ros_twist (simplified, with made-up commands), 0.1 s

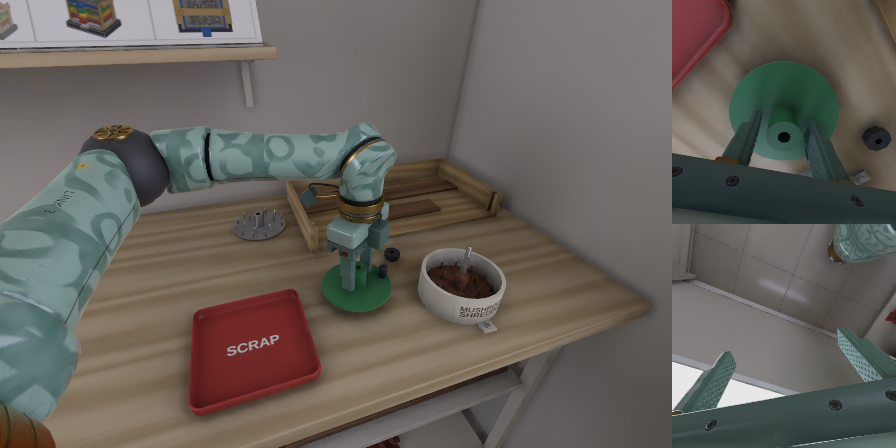R 207 -580 1108, 0 0 -100, 0 100 0, 110. L 535 272 929, 0 0 -100, 100 4 0, 47. Base. Head 37 33. Camera 179 53 1298, 67 50 -54, 60 -80 0

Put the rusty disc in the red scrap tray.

right_twist: {linear: {x: 0.000, y: 0.000, z: 0.000}, angular: {x: 0.00, y: 0.00, z: 0.00}}
right_gripper: {position: 0.110}
left_twist: {linear: {x: -0.002, y: -0.003, z: 0.087}, angular: {x: 0.00, y: 0.00, z: 0.00}}
left_gripper: {position: 0.047}
cmd_vel: {linear: {x: 0.000, y: 0.000}, angular: {z: 0.00}}
head: {pan: 0.00, tilt: 0.00}
